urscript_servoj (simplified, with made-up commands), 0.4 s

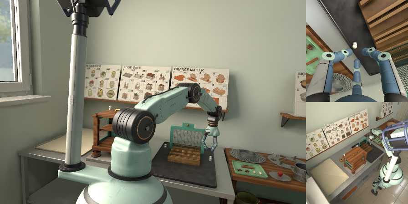R joints 27 63 49 2 64 -58, 594 -314 87, -1 0 -100, 87 50 -1, 27, tips 0 -22 146, 19 11 146, -19 10 147. Torso joints 307. Base. Camera -624 -226 533, 96 25 -14, 26 -96 5
servoj([0.4755, 1.1025, 0.8539, 0.0432, 1.1129, -1.0174])
rq_move(206)
set_thumb([0.000, -0.022, 0.146])
set_index([0.019, 0.011, 0.146])
set_middle([-0.019, 0.010, 0.147])
set_torso([0.307])
set_base([0.000, 0.000, 0.0000])

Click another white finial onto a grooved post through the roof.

servoj([0.4753, 1.1037, 0.8629, 0.0411, 1.0968, -1.0187])
set_index([0.019, 0.012, 0.147])
